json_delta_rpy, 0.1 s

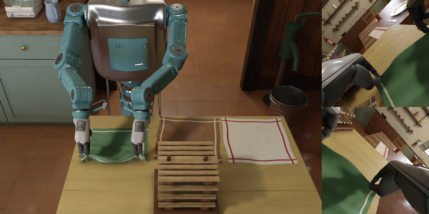R 737 -119 853, 0 0 -100, 100 -2 0, 0, tips 16 41 122, 18 55 124, 6 44 65. L 738 76 852, 0 0 -100, -100 3 0, 0, tips 14 -40 122, 16 -55 124, 7 -45 64. Base. Camera 1622 161 1779, -78 0 -62, 0 100 0

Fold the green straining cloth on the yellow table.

{"right": {"grip": 0.17, "thumb": {"thumb_x": -0.5, "thumb_y": -2.6, "thumb_z": -0.1}, "index": {"index_x": 0.4, "index_y": 2.0, "index_z": -0.1}}, "left": {"grip": 0.17, "thumb": {"thumb_x": 0.1, "thumb_y": 3.3, "thumb_z": 0.0}, "index": {"index_x": 0.0, "index_y": -2.2, "index_z": 0.1}, "middle": {"middle_x": 0.0, "middle_y": 0.4, "middle_z": -1.5}}}
